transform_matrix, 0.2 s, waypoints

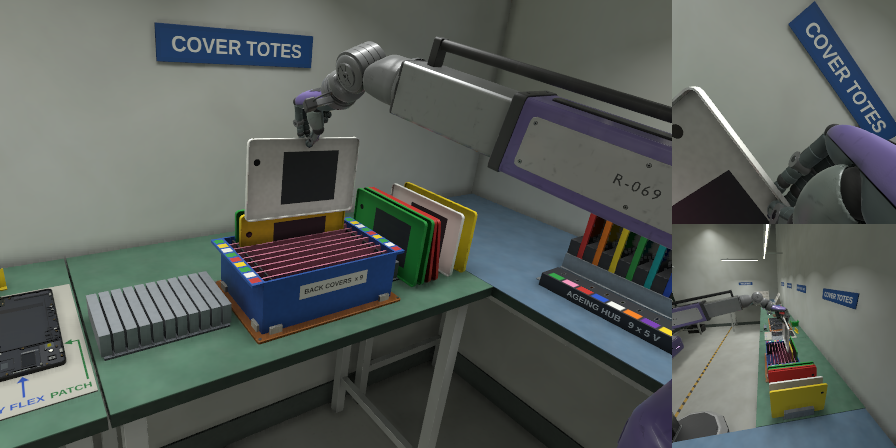R 835 101 332, 31 -19 -93, 95 9 30, 0, tips 15 42 121, 23 57 121, 6 54 122, -8 29 64, -17 31 57. Base. Camera 51 597 539, 74 -55 -38, -57 -82 9
matrix: -0.028 0.950 0.312 0.835 0.977 0.092 -0.191 0.101 -0.210 0.300 -0.931 0.332; gripper: 0.000; thumb: 0.015 0.042 0.121; index: 0.023 0.057 0.121; middle: 0.006 0.054 0.122; ring: -0.008 0.029 0.064; little: -0.017 0.031 0.057
base: 0.000 0.000 0.000

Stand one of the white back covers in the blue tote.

matrix: -0.040 0.946 0.322 0.838 0.974 0.109 -0.199 0.101 -0.224 0.306 -0.925 0.298; thumb: 0.014 0.052 0.117; index: 0.023 0.053 0.120; middle: 0.005 0.046 0.118; ring: -0.009 0.029 0.063; little: -0.016 0.031 0.058
